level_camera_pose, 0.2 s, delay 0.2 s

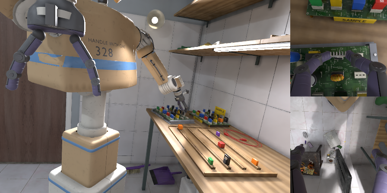R -160 65 335, 0 100 0, 98 0 18, 126, tips 0 -74 146, 0 74 147. L 338 333 1328, 47 85 21, 40 0 -92, 23, tips 0 19 145, 0 -20 146. Base. Camera 1204, 2 19 98, 99 -11 0
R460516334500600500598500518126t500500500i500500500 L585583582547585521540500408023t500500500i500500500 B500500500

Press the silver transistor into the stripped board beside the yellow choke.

L585587582547586521540500408008t500476489i500536482
